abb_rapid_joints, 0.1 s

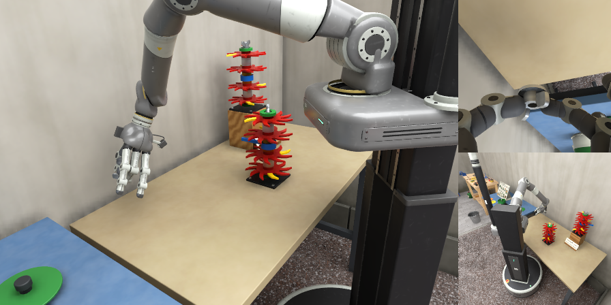R joints -3 65 -39 95 78 62 133, 692 -167 129, 42 27 -86, -49 87 3, 16, tips 0 -23 158, 30 96 176, 0 17 160, -30 95 177. Torso joints 881. Base. Camera 382 759 601, -2 -91 -41, -100 5 -6
MoveAbsJ [-3.2,64.6,-38.5,94.8,78.4,62.4,133.3], vmax, fine, tool0;
g_MoveTo 16.5;
Set_thumb [0.0,-23.0,157.6];
Set_index [30.3,95.8,175.5];
Set_middle [0.0,16.8,159.5];
Set_ring [-30.3,94.5,176.6];
Set_torso [881.4];
Set_base [0.0,0.0,0.0];

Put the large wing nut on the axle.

MoveAbsJ [0.1,59.8,-38.8,97.5,67.7,68.5,125.0], vmax, fine, tool0;
g_MoveTo 1.6;
Set_thumb [0.0,-14.6,153.6];
Set_index [30.3,96.0,175.4];
Set_middle [0.0,4.6,153.8];
Set_ring [-30.3,94.2,176.8];
